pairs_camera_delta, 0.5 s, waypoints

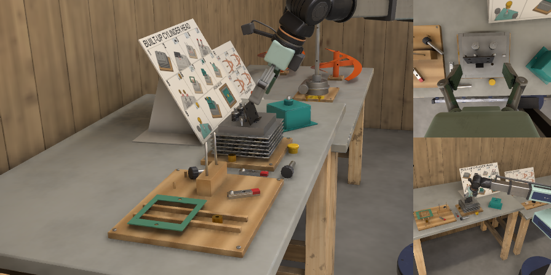R 120 -97 1252, -40 80 44, 33 -32 89, 83. Base. Camera 446, -4 -95 -32

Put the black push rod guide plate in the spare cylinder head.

position x=+8 y=+32 z=+1 rotation rx=+13.5 ry=-13.7 rz=+36.5 | base forward=+0 left=+0 turn_left=+0.0
